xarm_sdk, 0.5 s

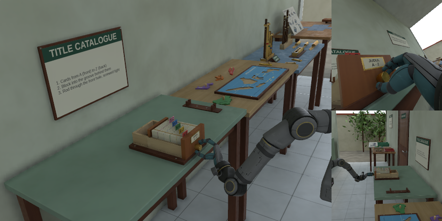R 623 201 37, 100 0 0, 0 -81 58, 30, tips 12 18 104, 20 61 105, 6 61 105. Base. Camera 71 1154 677, 55 -74 -39, -82 -57 -7
arm.set_servo_cartesian([622.9, 201.2, 37.1, 90.3, -54.3, 89.6])
arm.set_gripper_position(313)
arm.move_thumb(12.4, 18.4, 104.1)
arm.move_index(19.9, 60.8, 105.3)
arm.move_middle(5.6, 60.5, 104.7)
base.move(0.0, 0.0, 0.0)

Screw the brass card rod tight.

arm.set_servo_cartesian([622.3, 201.9, 38.0, 89.9, 19.7, 90.0])
arm.set_gripper_position(314)
arm.move_thumb(11.6, 18.6, 104.1)
arm.move_index(19.1, 60.4, 105.3)
arm.move_middle(5.7, 60.6, 104.7)
base.move(-0.1, 0.0, 0.0)
